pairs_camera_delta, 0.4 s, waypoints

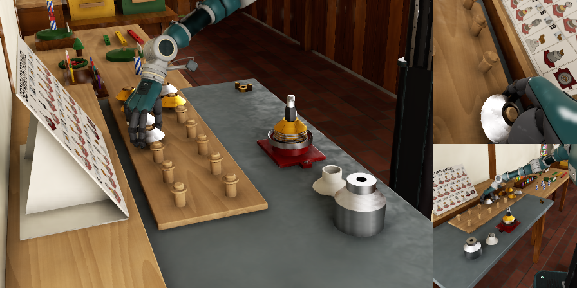R -171 -21 1448, 2 92 40, -42 37 -83, 74, tips 15 4 124, 24 93 125, 6 93 125, -10 40 64, -22 39 58. Base. Camera 615, -4 -91 -42

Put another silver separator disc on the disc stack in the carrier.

position x=+0 y=-2 z=-2 rotation rx=+0.0 ry=+0.1 rz=+0.1 grip=-4 thumb thumb_x=+0 thumb_y=+2 thumb_z=+1 index index_x=+0 index_y=-1 index_z=+0 middle middle_x=+0 middle_y=-1 middle_z=+0 ring ring_x=+0 ring_y=+0 ring_z=-1 little little_x=+0 little_y=+0 little_z=+0 | base forward=+0 left=+0 turn_left=+0.0
